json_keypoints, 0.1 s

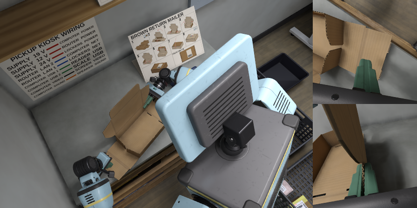R 550 -167 859, 10 97 -22, 99 -10 1, 3. L 495 200 920, -5 -38 -92, 11 92 -38, 0. Base. Camera 67 326 2134, 30 -37 -88, -84 -53 -6
{"right": {"points": [537.4, -283.0, 886.2, 538.5, -165.5, 859.4, 560.9, -167.9, 859.5]}, "left": {"points": [501.0, 244.8, 1031.3, 495.9, 208.8, 916.5, 493.7, 190.5, 924.1]}, "base": [0.0, 0.0, 0.000]}

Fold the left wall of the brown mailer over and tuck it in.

{"right": {"points": [536.8, -285.9, 886.2, 539.4, -167.5, 863.9, 559.4, -169.7, 864.1]}, "left": {"points": [515.5, 291.5, 1007.4, 509.7, 248.5, 895.0, 507.5, 230.7, 903.7]}, "base": [0.0, 0.1, 0.000]}
